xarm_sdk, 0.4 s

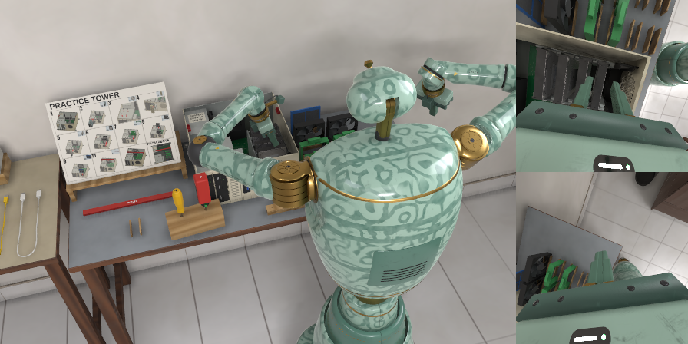R 386 -337 1080, 20 -27 -94, -82 -58 -1, 0. L 522 179 975, 1 -34 -94, -100 -1 0, 34. Base. Camera -878 482 2238, 70 -12 -70, -22 -97 -6
right.set_servo_cartesian([386.1, -337.4, 1080.1, -179.6, -19.6, -54.8])
right.set_gripper_position(0)
left.set_servo_cartesian([521.6, 179.1, 974.7, -179.8, -19.9, -89.7])
left.set_gripper_position(261)
base.move(0.0, 0.0, 0.0)

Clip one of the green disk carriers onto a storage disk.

right.set_servo_cartesian([386.4, -337.9, 1079.8, -179.6, -19.5, -54.8])
left.set_servo_cartesian([510.7, 88.3, 988.6, -179.9, -17.4, -89.6])
base.move(0.0, -0.1, 0.0)
